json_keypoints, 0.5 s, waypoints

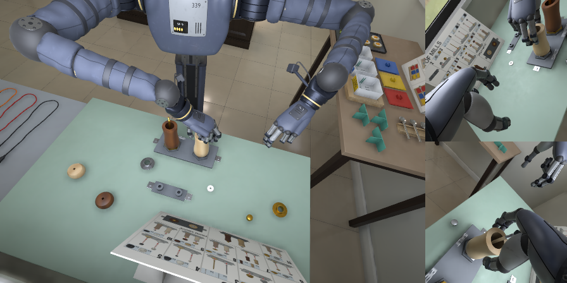R 438 61 127, 0 0 -100, 10 99 0, 58, tips 15 10 124, 24 83 125, 6 83 125, -10 40 66, -22 39 59. L 472 298 193, 0 0 -100, -64 77 0, 66, tips 15 -6 124, 24 -87 125, 7 -87 126, -10 -40 66, -21 -39 60. Base. Camera 847 41 711, -55 8 -83, 1 100 9
{"right": {"points": [437.5, 61.9, 246.8, 434.0, 22.5, 126.9, 441.8, 100.3, 126.6], "thumb": [14.8, 9.9, 124.3], "index": [23.6, 82.9, 125.3], "middle": [6.0, 83.1, 125.3], "ring": [-9.8, 40.2, 65.8], "little": [-21.5, 39.5, 59.2]}, "left": {"points": [471.8, 297.7, 312.8, 444.6, 331.1, 192.9, 499.1, 265.2, 192.7], "thumb": [15.2, -6.2, 124.4], "index": [23.6, -86.6, 125.2], "middle": [6.6, -86.9, 125.7], "ring": [-9.8, -40.1, 65.7], "little": [-21.1, -39.0, 59.7]}, "base": [0.0, 0.0, 0.000]}

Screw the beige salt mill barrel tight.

{"right": {"points": [437.0, 62.5, 246.4, 463.5, 33.2, 126.6, 411.6, 91.1, 126.2], "thumb": [14.8, 10.5, 124.3], "index": [24.1, 82.8, 125.3], "middle": [6.0, 83.3, 125.3], "ring": [-9.9, 40.0, 65.8], "little": [-21.3, 39.5, 58.9]}, "left": {"points": [472.0, 298.2, 312.7, 445.0, 331.2, 192.7, 499.1, 264.8, 192.8], "thumb": [15.7, -6.1, 124.4], "index": [24.1, -87.2, 125.2], "middle": [6.6, -86.8, 125.8], "ring": [-9.9, -40.2, 65.6], "little": [-21.3, -39.4, 59.4]}, "base": [0.1, 0.0, 0.000]}
